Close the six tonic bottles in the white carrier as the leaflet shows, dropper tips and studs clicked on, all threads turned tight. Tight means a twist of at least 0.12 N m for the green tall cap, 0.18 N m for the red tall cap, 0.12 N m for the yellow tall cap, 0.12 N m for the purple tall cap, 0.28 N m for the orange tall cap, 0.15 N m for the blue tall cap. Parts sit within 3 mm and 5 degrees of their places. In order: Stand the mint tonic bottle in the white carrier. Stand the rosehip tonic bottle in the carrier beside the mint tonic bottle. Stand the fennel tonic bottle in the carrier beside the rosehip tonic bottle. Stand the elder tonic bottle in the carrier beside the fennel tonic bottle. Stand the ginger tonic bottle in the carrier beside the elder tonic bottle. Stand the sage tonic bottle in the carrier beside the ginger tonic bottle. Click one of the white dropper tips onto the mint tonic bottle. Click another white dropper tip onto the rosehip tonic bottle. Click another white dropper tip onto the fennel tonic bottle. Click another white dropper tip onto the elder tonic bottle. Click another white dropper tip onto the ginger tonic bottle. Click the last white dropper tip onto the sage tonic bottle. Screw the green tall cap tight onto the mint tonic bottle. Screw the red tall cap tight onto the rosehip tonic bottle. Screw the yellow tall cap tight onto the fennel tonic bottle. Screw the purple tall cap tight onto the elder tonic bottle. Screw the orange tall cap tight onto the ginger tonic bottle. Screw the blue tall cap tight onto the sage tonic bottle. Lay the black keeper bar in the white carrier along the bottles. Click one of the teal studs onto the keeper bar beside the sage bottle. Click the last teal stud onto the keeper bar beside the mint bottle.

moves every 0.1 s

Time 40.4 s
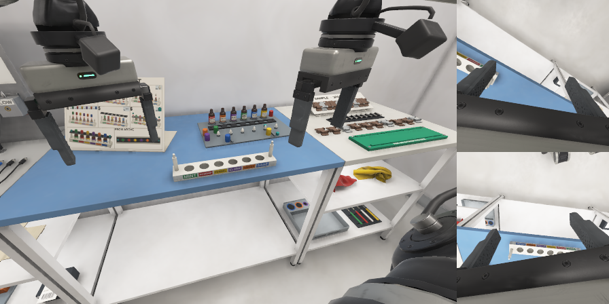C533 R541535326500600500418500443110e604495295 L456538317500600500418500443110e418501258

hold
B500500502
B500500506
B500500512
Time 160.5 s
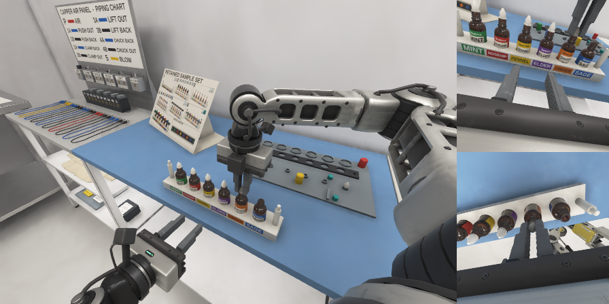C533 R510581336500600500586500449011e582529331 L480593322548517586587500451041e402579225

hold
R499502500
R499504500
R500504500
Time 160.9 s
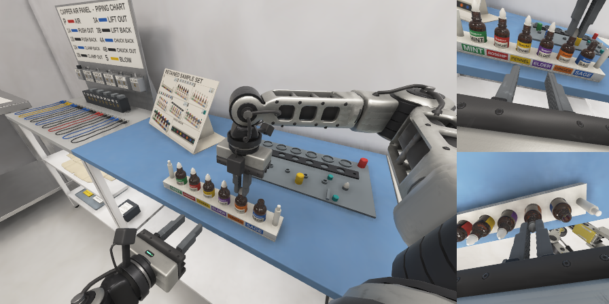C533 R510582336500600500586500449011e582529331 L480593322548517586587500451041e402579225

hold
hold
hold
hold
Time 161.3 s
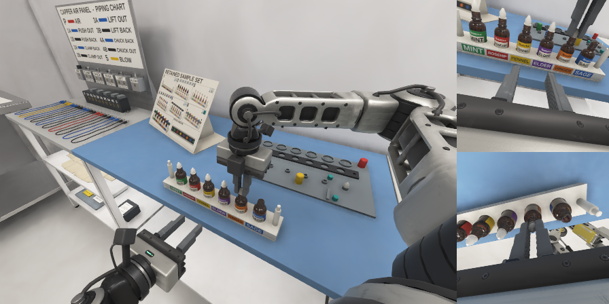C533 R510582336500600500586500450011e582529331 L480593322548517586587500451041e402579225

R500500500500500500513
hold
hold
hold
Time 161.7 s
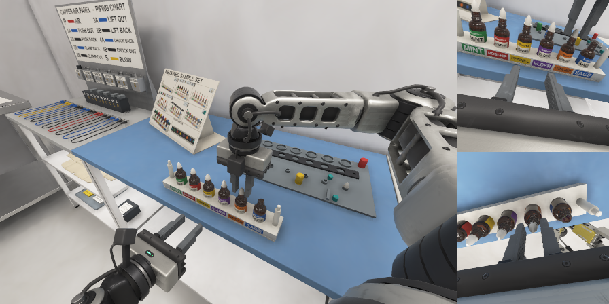C533 R510582336500600500586500450024e582529331 L480593322548517586587500451041e402579225

R500499500
R500493500e499495500
R502486501e503491498
R513482504e511494493
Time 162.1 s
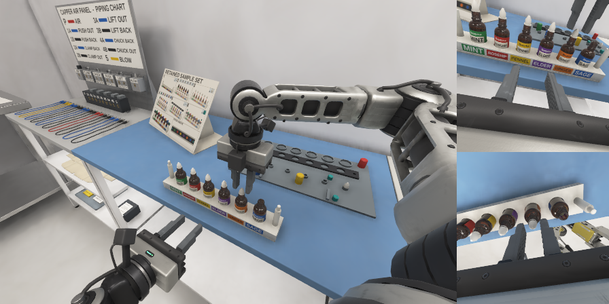C533 R511578337500600500586500450024e582527331 L480593322548517586587500451041e402579225

R527482508
R542490511500499500500
R552500514
R557506515
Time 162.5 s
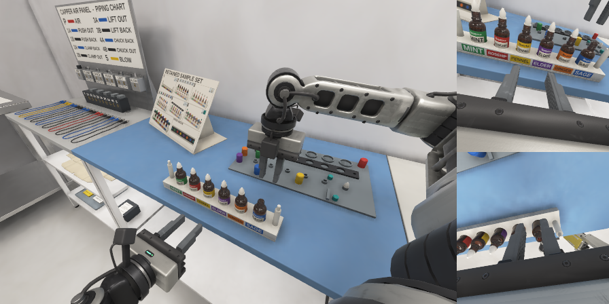C533 R530575342500600500587500450024e596529321 L480593322548517586587500451041e402579225

R557508515
R556510516500499500500
R556511516
R556511515500499499500
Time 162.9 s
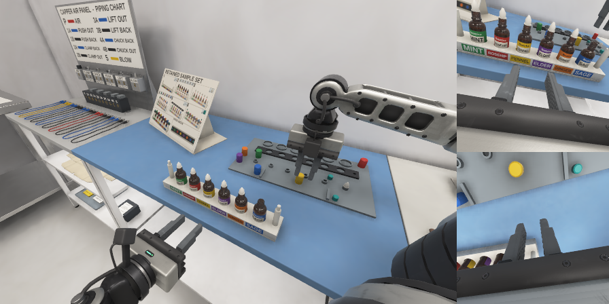C533 R555579349499600500587500451024e610533305 L480593322548517586587500451041e402579225

R555511515
R555512516e511506476
R555512516501499500500e509507479
R553511515e507505483
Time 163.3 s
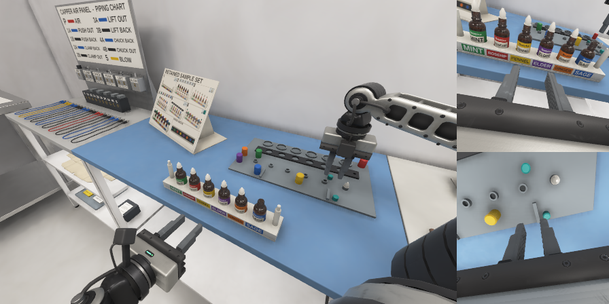C533 R579584356499600500588501452024e615536295 L480593322548517586587500451041e402579225

R549511513e504502489
R537514510500499499500
R523516507
R511512503
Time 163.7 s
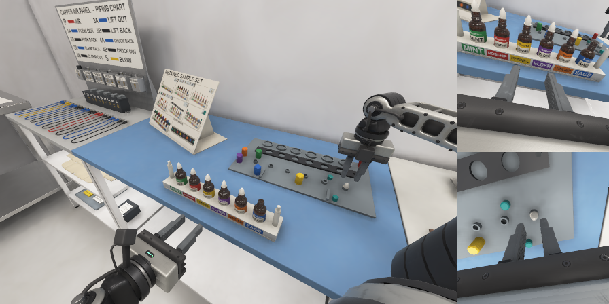C533 R593591359500600500588500453024e616536291 L480593322548517586587500451041e402579225

R503506501
hold
R499500500
hold
hold
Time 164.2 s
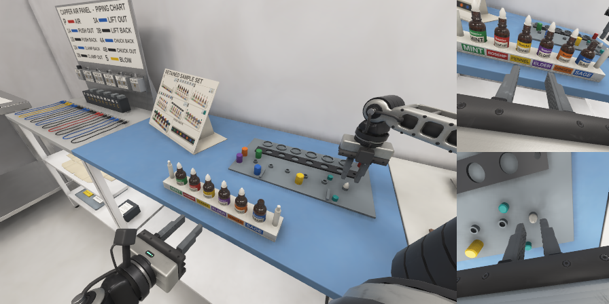C533 R594592360500600500588500453024e617536291 L480593322548517586587500451041e402579225

R500506500
R500513500
R501516500
R500515500
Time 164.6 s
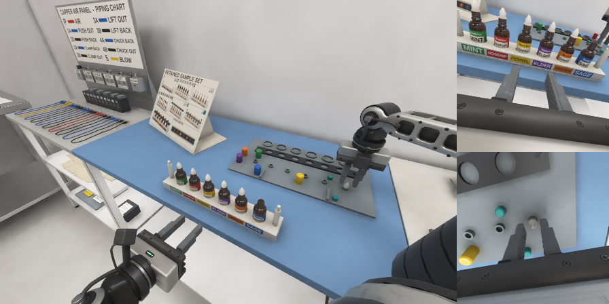C533 R594597360500600500588500453024e616536291 L480593322548517586587500451041e402579225

R500510500
R500505500
R500502500
hold
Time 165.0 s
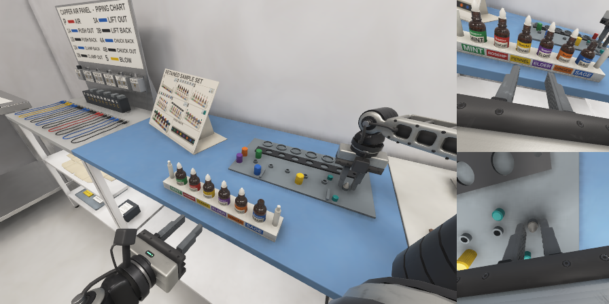C533 R594599360500600500588500453024e616536292 L480593322548517586587500451041e402579225

hold
hold
R500500500500500500476
hold
hold
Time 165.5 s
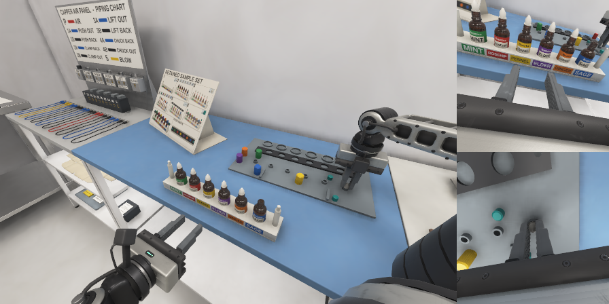C533 R594599360500600500588500453011e616536292 L480593322548517586587500451041e402579225

hold
R500495500
R500485500
R497476498
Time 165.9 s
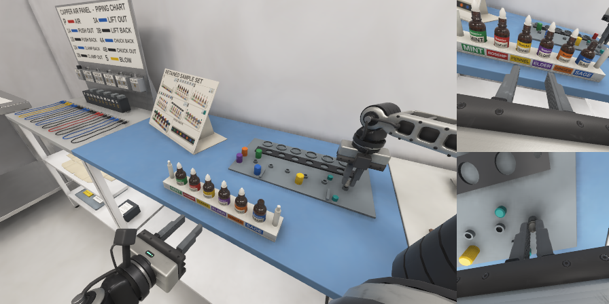C533 R594595359500600500588500453011e616536291 L480593322548517586587500451041e402579225

R491470496e500502500
R479471492e499504502
R464478485
R454483481500501500500
